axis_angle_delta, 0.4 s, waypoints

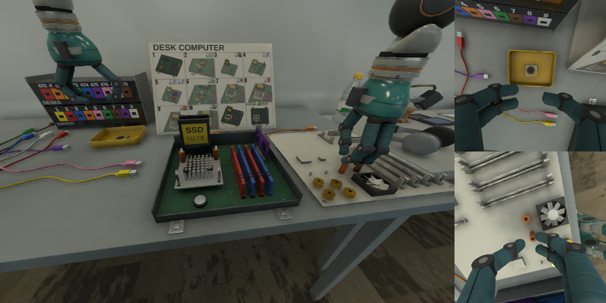R 427 -309 54, 1 0 -100, -96 26 -1, 16, tips 0 -17 145, 12 16 147, -12 16 147. L 648 264 126, 9 1 -100, 6 -100 -1, 33, tips 0 26 130, 12 -24 131, -12 -25 131. Base. Head -8 33. Camera 196 -12 235, 83 -12 -54, -14 -99 0

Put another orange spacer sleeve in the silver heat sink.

right position: 0.0 0.0 -1.4; gripper: 1.6; thumb: 0.0 0.0 0.0; index: 0.0 0.0 0.0; middle: 0.0 0.0 0.0
left position: 0.0 0.0 0.0; rotation: 0.58 0.64 0.50 0.2; gripper: 3.3; thumb: 0.0 0.0 0.0; index: 0.0 0.0 0.0; middle: 0.0 0.0 0.0
base: 0.0 0.0 0.0
